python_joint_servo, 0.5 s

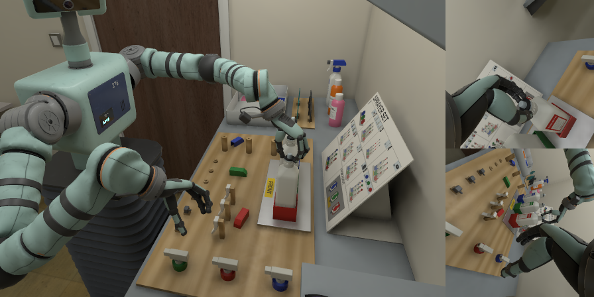R joints 19 56 7 123 101 -96 -13, 445 -312 206, 44 -18 -88, 39 92 0, 57, tips 13 3 106, 20 72 106, 5 75 105. L joints 92 16 -65 55 81 -80 68, 626 -63 222, 2 1 -100, -97 26 -2, 24, tips 12 -19 104, 20 -56 105, 6 -57 105. Torso joints 318. Base. Camera 635 -724 647, -24 82 -52, 97 24 -5
right.servo_j([0.333, 0.976, 0.124, 2.145, 1.761, -1.684, -0.222])
right.gripper.move(0.057)
right.move_thumb(0.013, 0.003, 0.106)
right.move_index(0.020, 0.072, 0.106)
right.move_middle(0.005, 0.075, 0.105)
left.servo_j([1.611, 0.278, -1.134, 0.957, 1.408, -1.404, 1.189])
left.gripper.move(0.024)
left.move_thumb(0.012, -0.019, 0.104)
left.move_index(0.020, -0.056, 0.105)
left.move_middle(0.006, -0.057, 0.105)
torso.move(0.318)
base.move(0.000, 0.000, 0.000)

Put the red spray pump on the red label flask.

right.servo_j([0.166, 0.611, 0.145, 1.973, 1.619, -1.497, -1.108])
right.gripper.move(0.032)
right.move_thumb(0.013, 0.018, 0.105)
right.move_index(0.020, 0.061, 0.106)
right.move_middle(0.005, 0.061, 0.105)
left.servo_j([1.625, 0.293, -1.125, 0.973, 1.428, -1.424, 1.173])
left.gripper.move(0.037)
left.move_thumb(0.012, -0.014, 0.104)
left.move_index(0.020, -0.063, 0.105)
left.move_middle(0.006, -0.064, 0.105)
torso.move(0.317)
